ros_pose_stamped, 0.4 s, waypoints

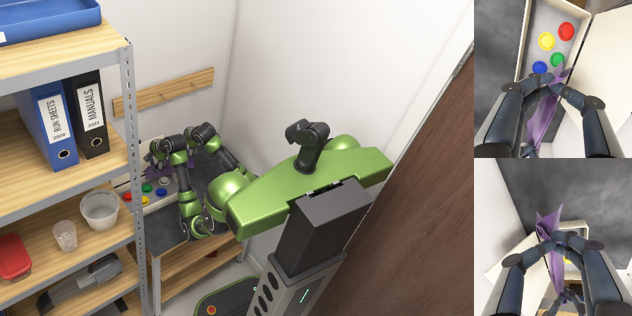R 638 88 945, 14 9 -99, -99 -6 -15, 0, tips 0 -4 141, 12 8 145, -12 7 145. L 614 255 944, 11 13 -99, 93 33 15, 0, tips 0 5 141, 12 -7 144, -12 -7 145. Camera -503 669 2295, 55 -42 -72, -48 -86 14
right_pose: {position: {x: 0.6377, y: 0.0884, z: 0.9447}, orientation: {x: -0.728, y: 0.680, z: -0.022, w: 0.083}}
right_gripper: {position: 0.0000}
right_thumb: {thumb_x: 0.0000, thumb_y: -0.0043, thumb_z: 0.1414}
right_index: {index_x: 0.0115, index_y: 0.0077, index_z: 0.1449}
right_middle: {middle_x: -0.0115, middle_y: 0.0069, middle_z: 0.1450}
left_pose: {position: {x: 0.6142, y: 0.2547, z: 0.9441}, orientation: {x: 0.571, y: 0.817, z: 0.086, w: 0.006}}
left_gripper: {position: 0.0000}
left_thumb: {thumb_x: 0.0000, thumb_y: 0.0051, thumb_z: 0.1412}
left_index: {index_x: 0.0115, index_y: -0.0073, index_z: 0.1445}
left_middle: {middle_x: -0.0115, middle_y: -0.0072, middle_z: 0.1447}

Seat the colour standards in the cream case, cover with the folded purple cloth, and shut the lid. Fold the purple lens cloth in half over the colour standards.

right_pose: {position: {x: 0.6805, y: 0.1955, z: 0.9144}, orientation: {x: -0.749, y: 0.648, z: -0.040, w: 0.132}}
right_thumb: {thumb_x: 0.0000, thumb_y: 0.0106, thumb_z: 0.1334}
right_index: {index_x: 0.0115, index_y: -0.0073, index_z: 0.1379}
right_middle: {middle_x: -0.0115, middle_y: -0.0067, middle_z: 0.1387}
left_pose: {position: {x: 0.6571, y: 0.3617, z: 0.9130}, orientation: {x: 0.494, y: 0.859, z: 0.138, w: 0.009}}
left_thumb: {thumb_x: 0.0000, thumb_y: -0.0088, thumb_z: 0.1339}
left_index: {index_x: 0.0115, index_y: 0.0047, index_z: 0.1390}
left_middle: {middle_x: -0.0115, middle_y: 0.0065, middle_z: 0.1383}
